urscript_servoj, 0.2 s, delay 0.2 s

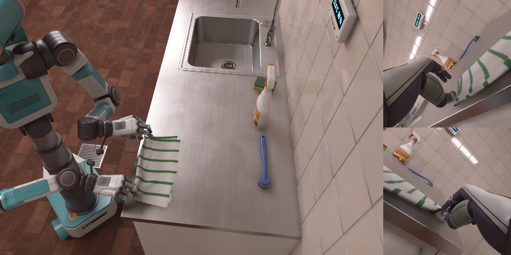R joints 50 22 -76 100 -9 -31 62, 532 152 35, 45 46 -76, 54 54 64, 0, tips 17 45 119, 23 59 122, 5 56 121, -8 28 64, -17 31 56. L joints -1 22 -26 135 -63 -110 50, 359 313 57, 14 61 -78, -50 -64 -59, 33, tips 15 -23 122, 24 -72 123, 7 -72 123, -9 -31 78, -18 -32 70. Torso joints 449. Camera 1073 -14 1052, -49 39 -78, 62 78 0
servoj([0.8665, 0.3876, -1.3257, 1.7533, -0.1494, -0.5439, 1.0850]) # right
rq_move(255) # right
set_thumb([0.017, 0.045, 0.119]) # right
set_index([0.023, 0.059, 0.122]) # right
set_middle([0.005, 0.056, 0.121]) # right
set_ring([-0.008, 0.028, 0.064]) # right
set_little([-0.017, 0.031, 0.056]) # right
servoj([-0.0235, 0.3763, -0.4549, 2.3633, -1.1003, -1.9201, 0.8643]) # left
rq_move(163) # left
set_thumb([0.015, -0.023, 0.122]) # left
set_index([0.024, -0.072, 0.123]) # left
set_middle([0.007, -0.072, 0.123]) # left
set_ring([-0.009, -0.031, 0.078]) # left
set_little([-0.018, -0.032, 0.070]) # left
set_torso([0.449])

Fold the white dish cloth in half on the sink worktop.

set_thumb([0.017, 0.051, 0.116]) # right
set_index([0.022, 0.054, 0.121]) # right
set_middle([0.006, 0.053, 0.120]) # right
set_ring([-0.008, 0.029, 0.062]) # right
set_little([-0.017, 0.031, 0.058]) # right
servoj([0.0926, 0.1940, -0.2177, 2.3684, -1.0194, -1.9793, 0.7308]) # left
rq_move(148) # left
set_thumb([0.015, -0.021, 0.122]) # left
set_index([0.024, -0.074, 0.123]) # left
set_middle([0.006, -0.075, 0.123]) # left
set_ring([-0.009, -0.031, 0.077]) # left
set_little([-0.018, -0.033, 0.071]) # left
